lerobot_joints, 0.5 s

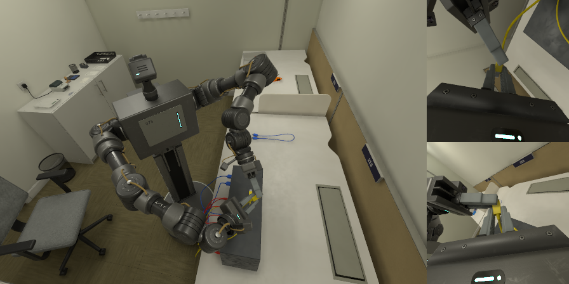R joints 91 0 -94 36 -23 67 -77, 661 121 459, -25 94 -23, 83 9 -55, 15. L joints 128 23 -123 110 -49 -22 -125, 659 148 473, 77 -13 -63, -53 42 -74, 13. Torso joints 808. Base. Camera 925 -137 1127, -63 31 -71, 52 85 -9
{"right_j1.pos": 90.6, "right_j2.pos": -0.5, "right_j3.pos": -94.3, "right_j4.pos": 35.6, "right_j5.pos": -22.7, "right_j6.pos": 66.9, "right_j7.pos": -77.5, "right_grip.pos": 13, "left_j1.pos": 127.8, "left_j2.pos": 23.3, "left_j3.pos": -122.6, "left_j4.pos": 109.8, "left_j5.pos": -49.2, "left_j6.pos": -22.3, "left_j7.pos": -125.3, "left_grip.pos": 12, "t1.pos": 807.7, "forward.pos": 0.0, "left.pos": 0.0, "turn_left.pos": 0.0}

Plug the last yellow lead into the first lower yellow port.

{"right_j1.pos": 90.7, "right_j2.pos": -0.4, "right_j3.pos": -94.2, "right_j4.pos": 35.8, "right_j5.pos": -22.8, "right_j6.pos": 66.7, "right_j7.pos": -77.5, "right_grip.pos": 0, "left_j1.pos": 128.5, "left_j2.pos": 23.5, "left_j3.pos": -122.4, "left_j4.pos": 110.8, "left_j5.pos": -49.8, "left_j6.pos": -22.2, "left_j7.pos": -124.5, "left_grip.pos": 28, "t1.pos": 807.7, "forward.pos": 0.0, "left.pos": 0.0, "turn_left.pos": 0.0}
